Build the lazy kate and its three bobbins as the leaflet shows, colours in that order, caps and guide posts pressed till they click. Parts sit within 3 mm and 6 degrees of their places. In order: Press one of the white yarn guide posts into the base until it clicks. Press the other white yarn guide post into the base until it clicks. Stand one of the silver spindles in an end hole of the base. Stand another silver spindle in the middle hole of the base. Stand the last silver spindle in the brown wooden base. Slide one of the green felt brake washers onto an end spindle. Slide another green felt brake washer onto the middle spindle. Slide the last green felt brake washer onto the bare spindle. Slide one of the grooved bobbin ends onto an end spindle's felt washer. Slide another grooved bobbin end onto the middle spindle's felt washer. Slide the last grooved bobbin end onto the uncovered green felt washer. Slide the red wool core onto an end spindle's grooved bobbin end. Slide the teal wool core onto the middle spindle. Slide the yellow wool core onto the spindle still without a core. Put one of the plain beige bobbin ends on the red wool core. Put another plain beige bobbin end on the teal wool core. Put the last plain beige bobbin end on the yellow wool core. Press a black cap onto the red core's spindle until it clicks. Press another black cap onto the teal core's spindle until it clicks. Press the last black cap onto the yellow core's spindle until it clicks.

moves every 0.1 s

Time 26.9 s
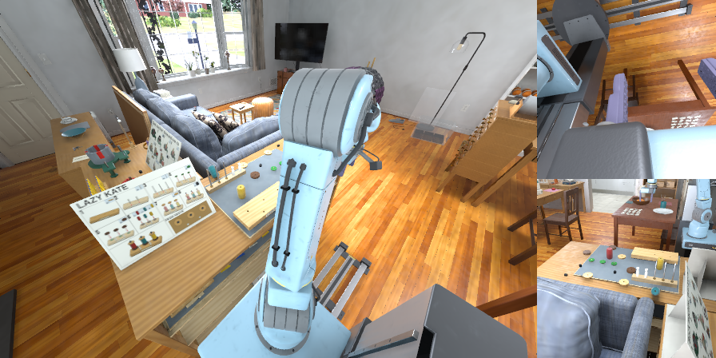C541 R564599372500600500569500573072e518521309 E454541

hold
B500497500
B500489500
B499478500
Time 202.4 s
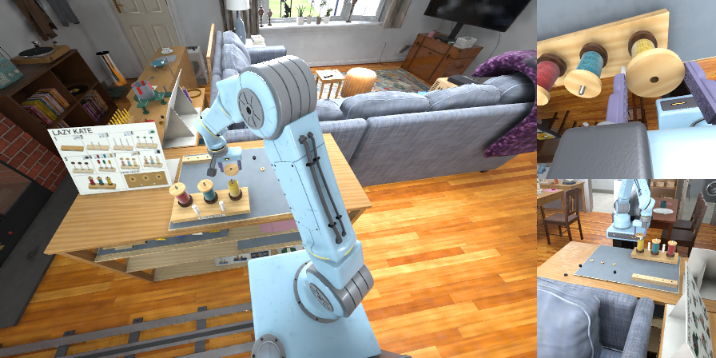C551 R456631364500600500599500515057e503534316 E490552

hold
hold
hold
R501500496
R501501491
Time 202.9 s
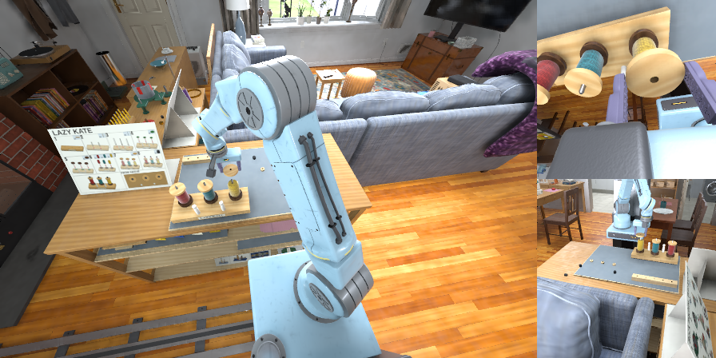C551 R456631363500600500599500515057e503533316 E490552

R502503485
R502506482500500499500
R502508487
R501509494
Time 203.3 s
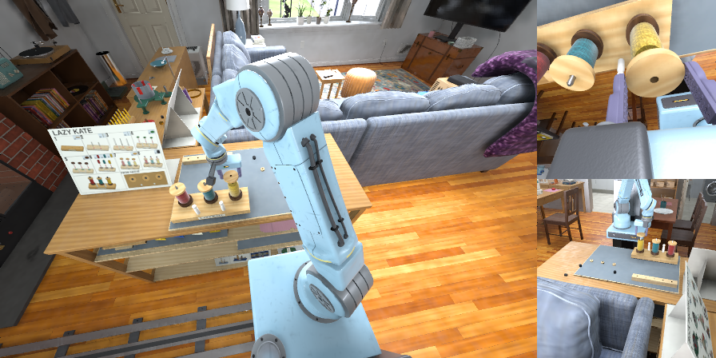C551 R457634357501600500599499515057e503532313 E490552

R500509498
R500509499
R500511500
R500512501
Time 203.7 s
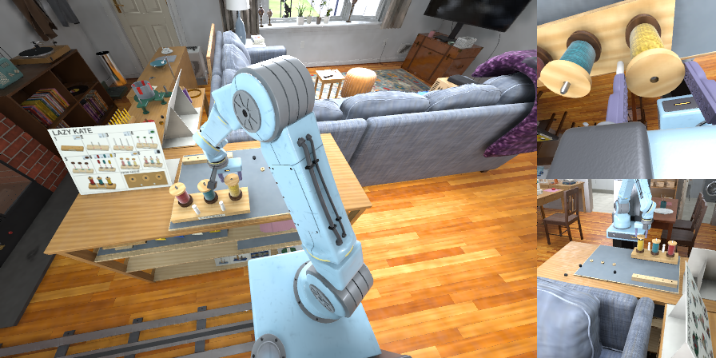C551 R457638357501600500599499516057e501533314 E490552

R500511500
R500508500e500504507
R500505500e501502505
hold
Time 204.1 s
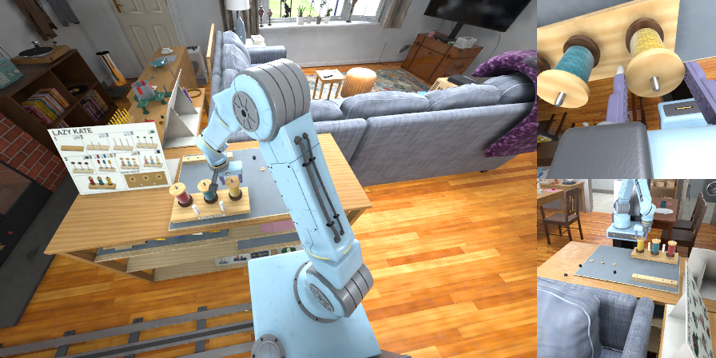C551 R457642357501600500599499515057e501535316 E490552

hold
hold
R500500500500500500514
R500500500500500500511
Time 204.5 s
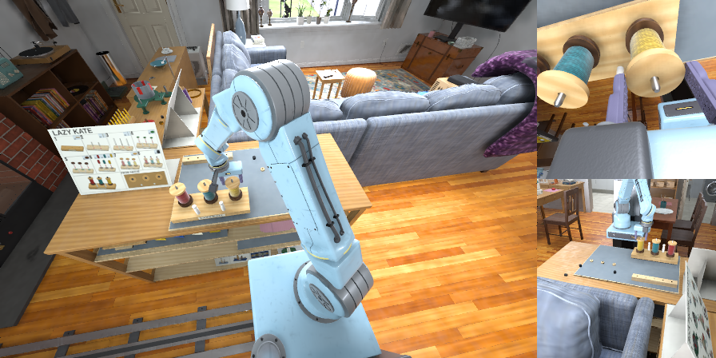C551 R457642357501600500599499515062e501535316 E490552

hold
R500500500
R500499500
R499496500
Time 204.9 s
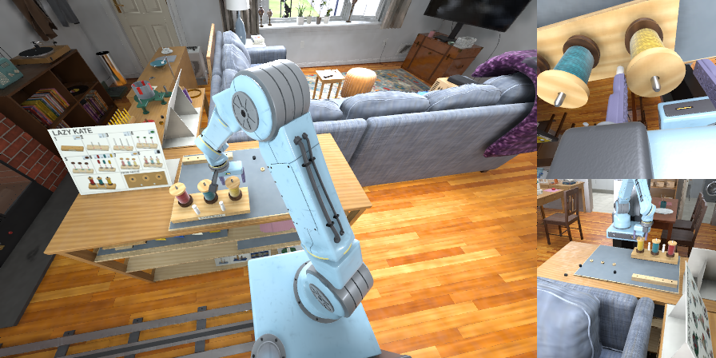C551 R457641357501600500599499515068e501535316 E490552

R498492501
R501490506
R504490515499500500465
R509496528
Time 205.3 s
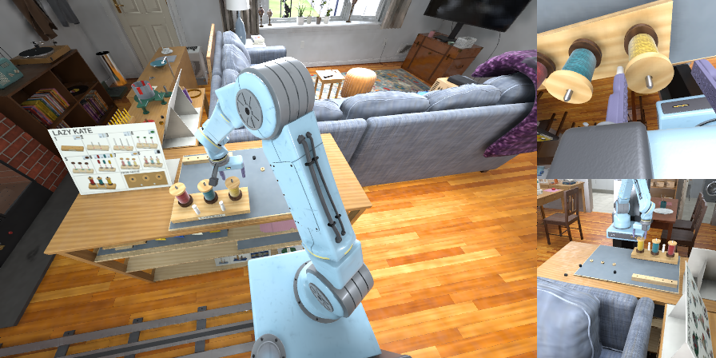C551 R458637361501600499599499516061e502534317 E490552

R512503538500500500500
R514508544
R515510547
R515513547
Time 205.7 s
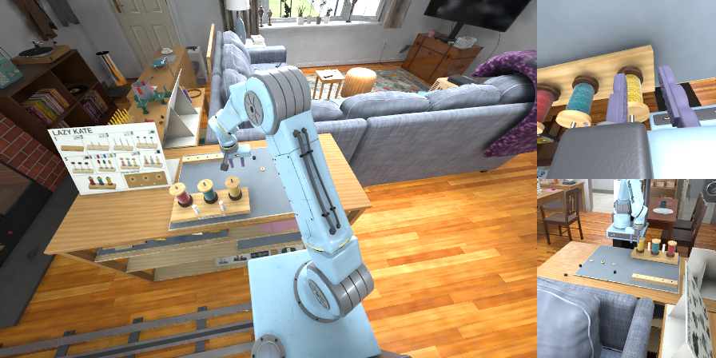C551 R464641381501600499599499516033e504541327 E490552

R515514545
R514515545501500501500
R514517545
R514519544
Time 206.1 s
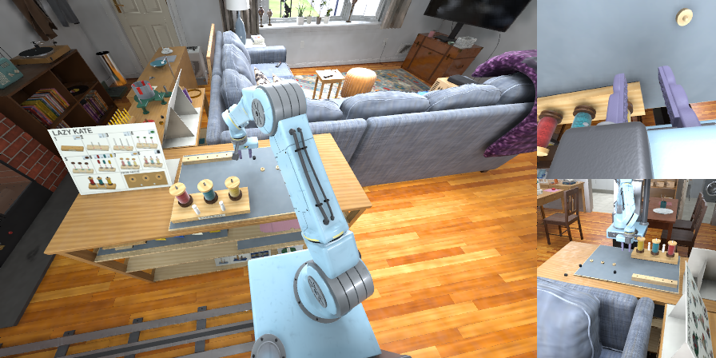C551 R470648400500600499599500516033e506551340 E490552

R514520543
R514522542
R513524540
R510525534
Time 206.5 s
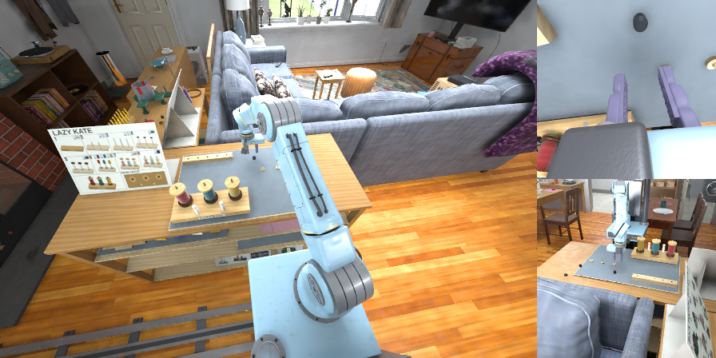C551 R476658418500600499599500516033e507567352 E490552

R508522525
R505517517
R502511509
R501505504
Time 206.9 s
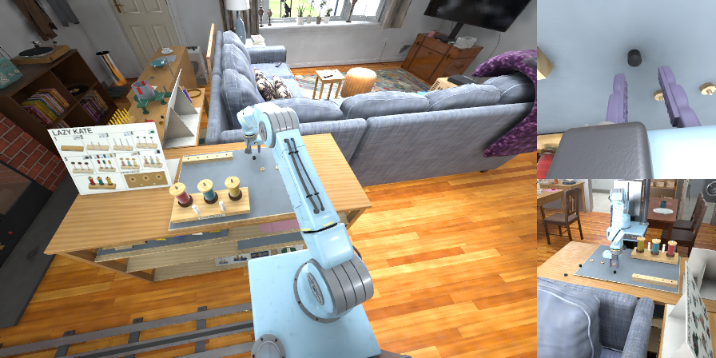C551 R478664424500600500599500516033e508577357 E490552

hold
R500500500
hold
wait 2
R500504500
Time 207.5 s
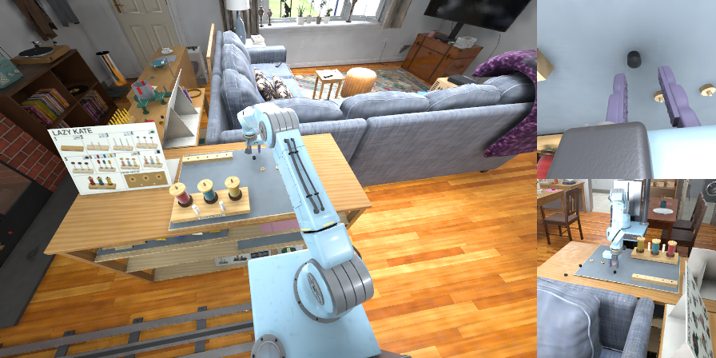C551 R478664424500600500599500516033e508577358 E490552

R500508500
R500513500
R500515499
R499515500
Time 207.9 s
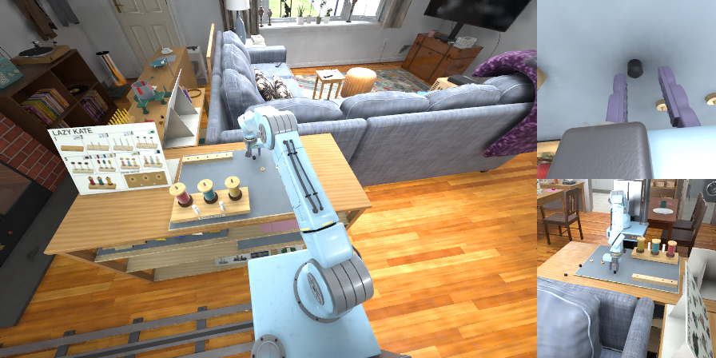C551 R478670424500600500599500515033e508580359 E490552

R499513500
R500511500
R501508500
hold
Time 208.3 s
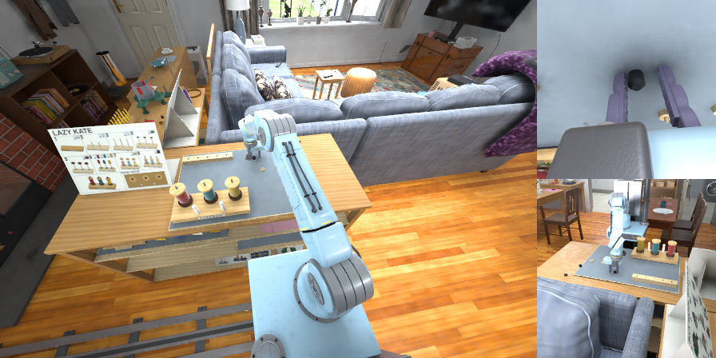C551 R478674424500600500599500516033e507583360 E490552

R502502500
R501500500500500500476
hold
R500500500
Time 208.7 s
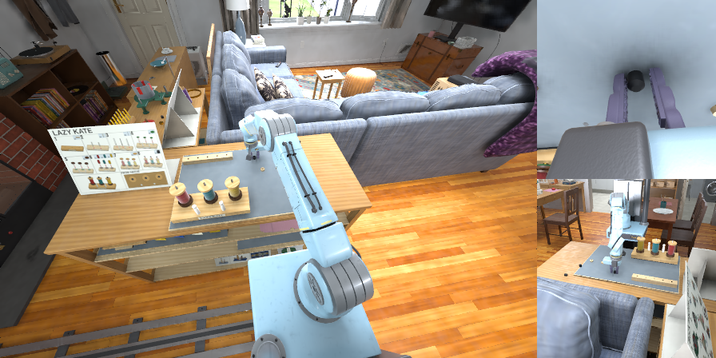C551 R478675424500600500599500516018e507583360 E490552

hold
hold
hold
R500499500
R500495500
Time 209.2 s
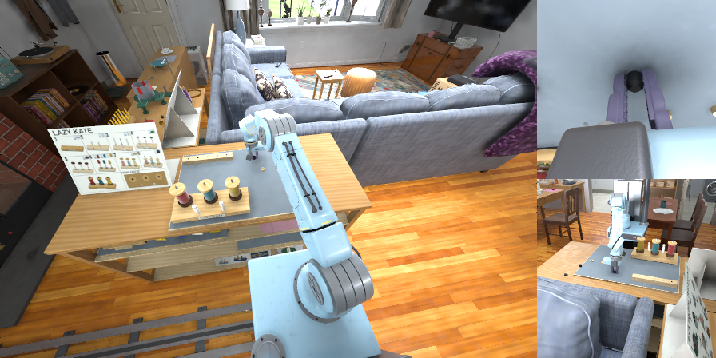C551 R478674424500600500599500516017e507583360 E490552

R499490499
R493484493
R485480485
R477477476
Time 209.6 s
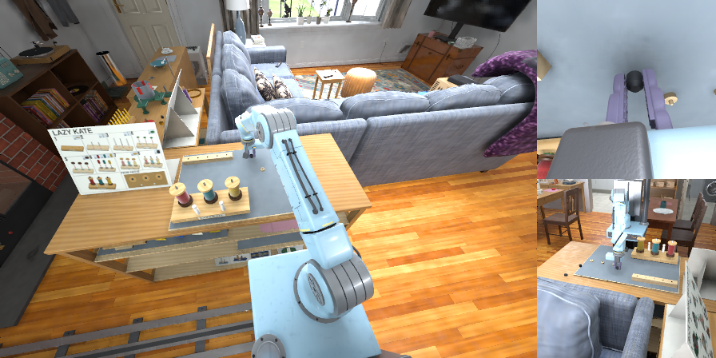C551 R474667420500600500599500516017e506577357 E490552

R471476470
R468476466
R467477465
R468479466
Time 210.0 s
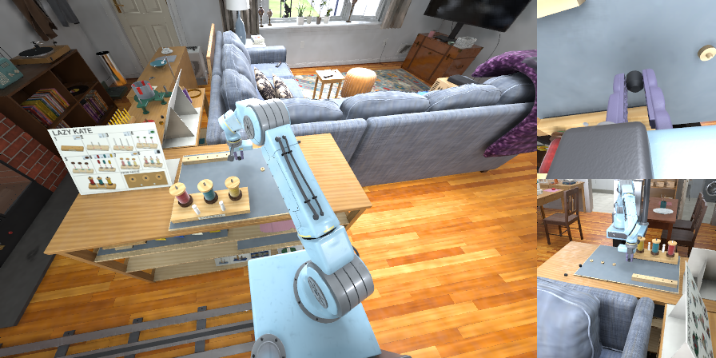C551 R460657405500600500599500515017e499565347 E490552

R468479466
R467479466
R467479465
R467481465
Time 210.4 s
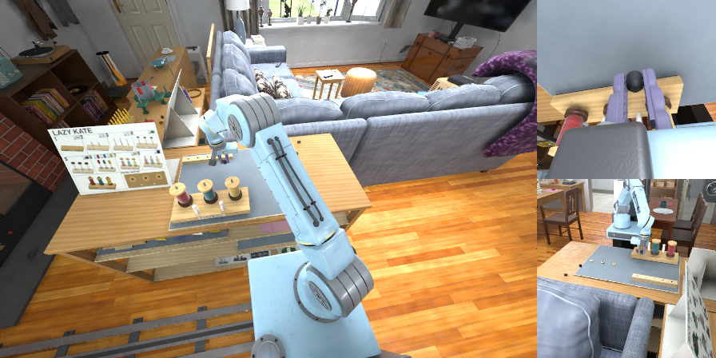C551 R446648390500600500599500516017e493557337 E490552

R467481465
R467481465
R466482465
R466483465
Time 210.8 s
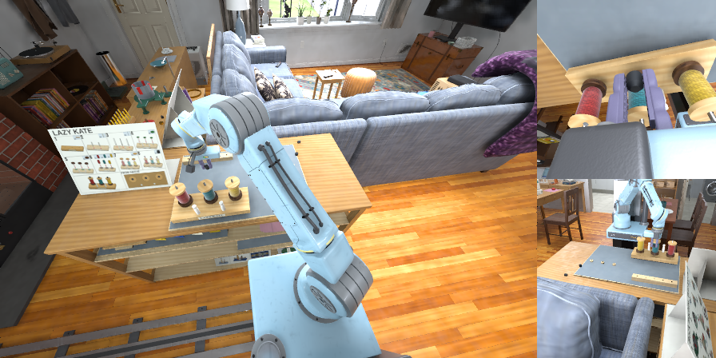C551 R431640375500600500599500516017e486552327 E490552

R466483464
R466484464
R466486464
R468490468
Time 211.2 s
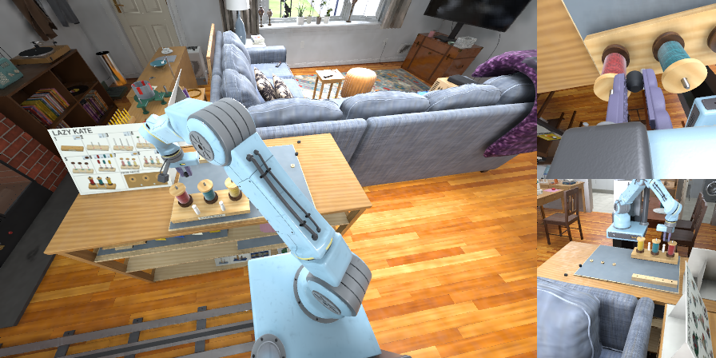C551 R417633359500600500599500516017e480550318 E490552

R474493473
R482497481
R489499488
R495500495
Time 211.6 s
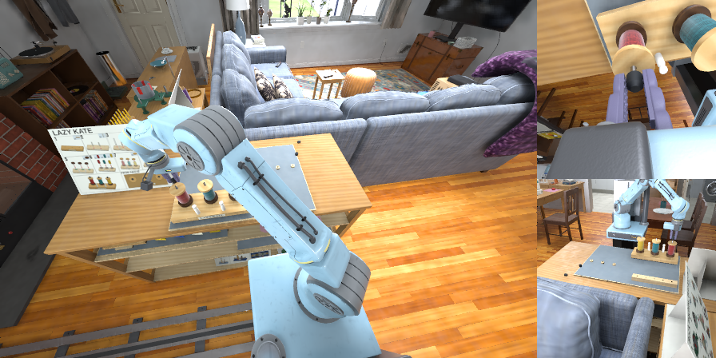C551 R410632352500600500599500516017e475551313 E490552

hold
hold
R501502496
R501505493
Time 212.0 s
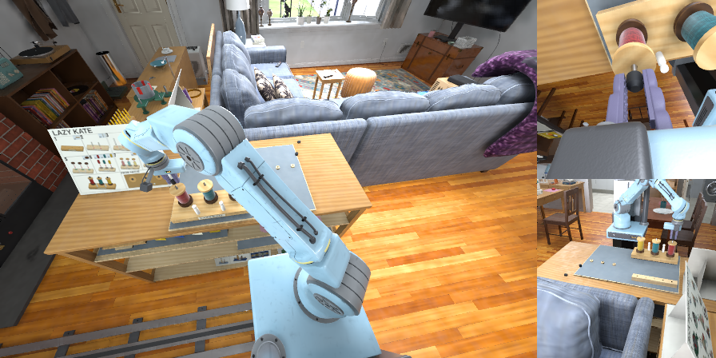C551 R410633350500600500599500516017e475551313 E490552

R501507494
R501509497499500500500
R500510499
R500509500
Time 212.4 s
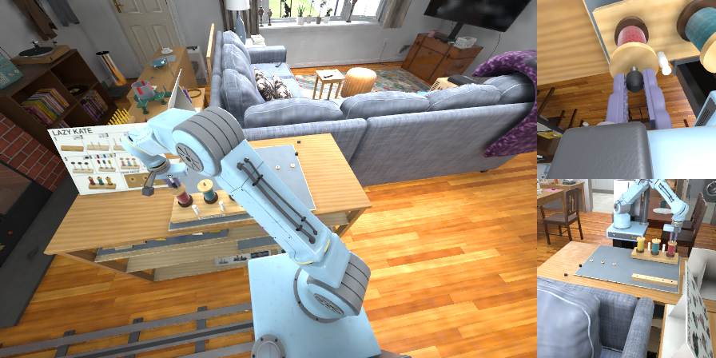C551 R410637349500600499599500516017e475552313 E490552

R500508500
R500507500
R500505500
hold
hold
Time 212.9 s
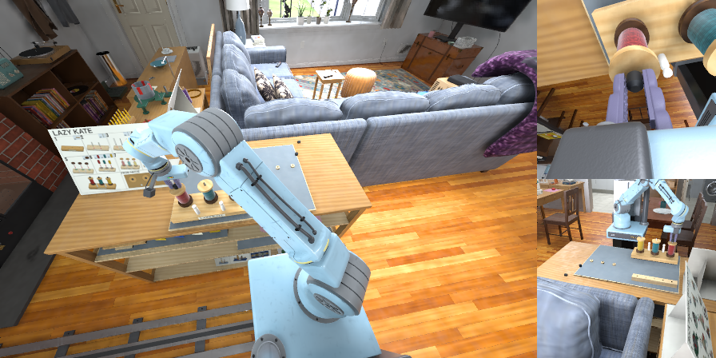C551 R410638349500600499599500515017e474552313 E490552

R500502500
R500500500500500500514
R500500500500500500511
hold
hold
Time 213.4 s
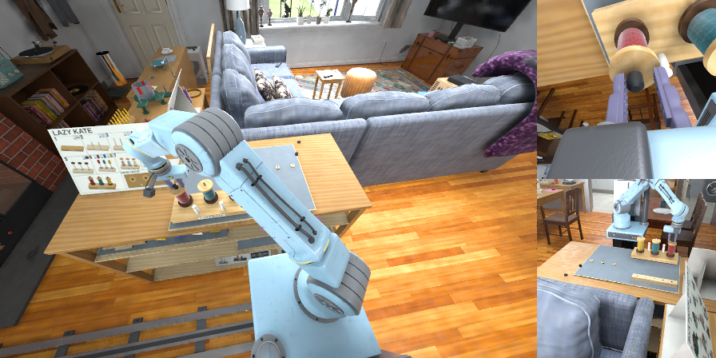C551 R410638349500600499599500515028e474552313 E490552

R500499500
R499495500
R499489500
R503485502
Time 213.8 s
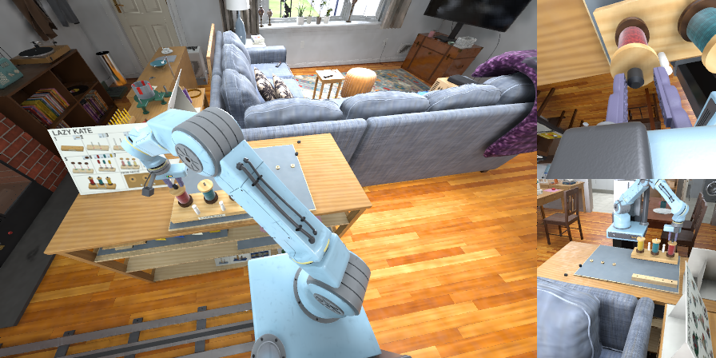C551 R410636349500600499599500516028e475552312 E490552

R509485506500500500505
R521492514
R533501522
R541506527e524490516
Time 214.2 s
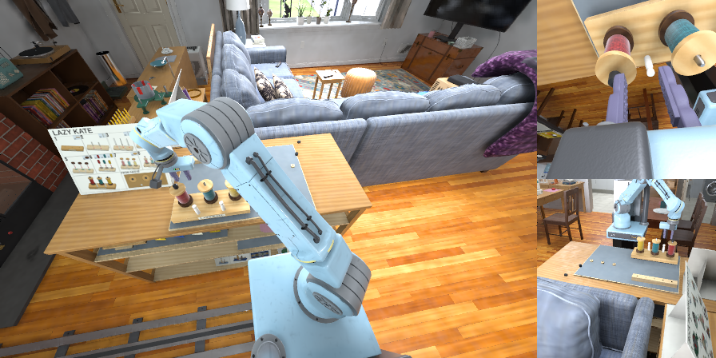C551 R418632355500600499599500516033e480547314 E490552

R544508529
R545509529
R546510529
R546510529
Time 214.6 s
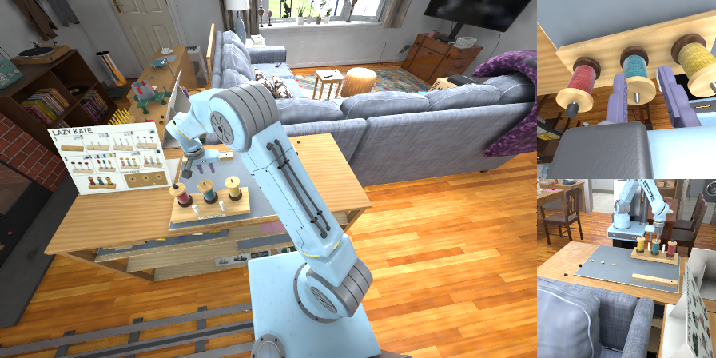C551 R438636368500600499599500516033e491544322 E490552

R545510530
R545511529
R545512529
R545511529
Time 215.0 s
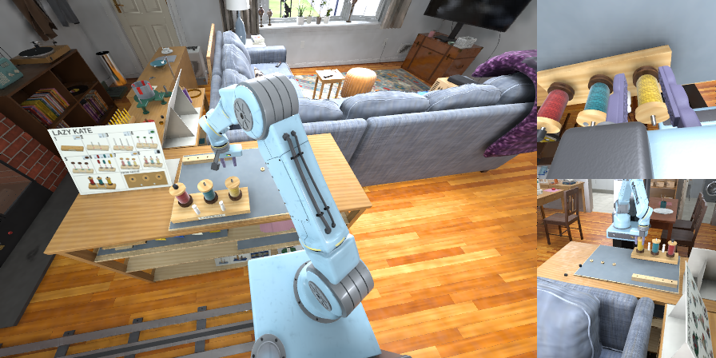C551 R457641380500600499599500516033e500544329 E490552

R545511529
R545512529
R545512530
R544512529
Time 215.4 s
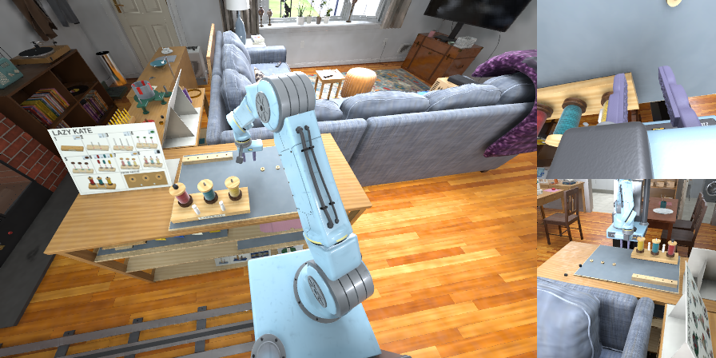C551 R476646393500600499599500516033e509546337 E490552

R545512529
R545513529
R544513529
R545513529501500500500
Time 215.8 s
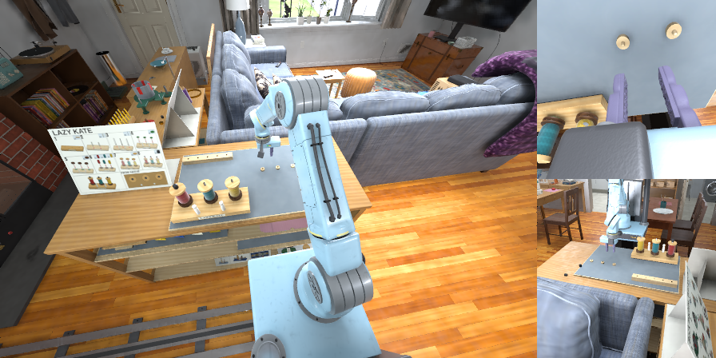C551 R496651406500600499599500516033e519551345 E490552

R544512529
R544513529
R544514528
R545514529
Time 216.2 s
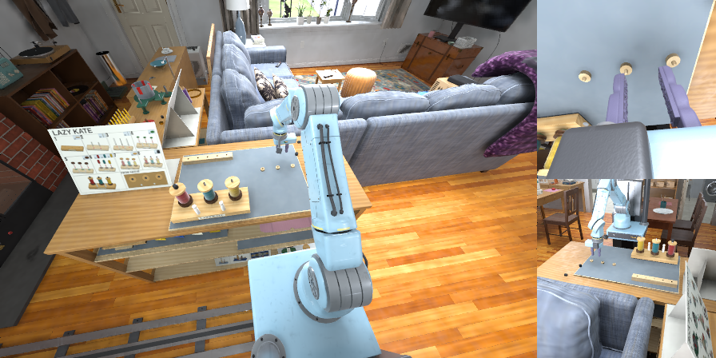C551 R515657418500600500599500516033e530559353 E490552

R543514528
R539514525
R533512521
R524509516
